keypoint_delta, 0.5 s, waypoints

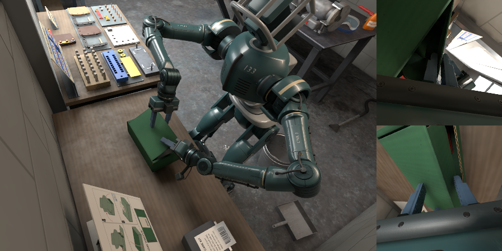R -22 753 623, -14 94 -30, 85 27 45, 55. L 6 759 539, -74 27 62, -43 -89 -13, 9. Base. Camera 1647, 10 77 64, 99 -13 0

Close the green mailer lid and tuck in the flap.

R508504504499496499490498493 L503505502505506504497491500 B501500500
